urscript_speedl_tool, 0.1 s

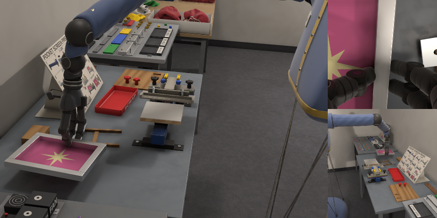R -277 719 1282, -4 99 -14, 23 14 96, 16, tips 0 -20 177, 15 18 177, -15 18 177. Base. Camera 801, 2 42 91, 100 -5 0

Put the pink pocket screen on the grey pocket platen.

speedl(in_tool([-0.109, 0.176, -0.078, -0.06, 0.12, 0.71]), a=5)
rq_move(254)
set_thumb([0.000, 0.000, 0.000])
set_index([0.000, 0.000, 0.000])
set_middle([0.000, 0.000, 0.000])
set_base([0.000, 0.000, 0.00])
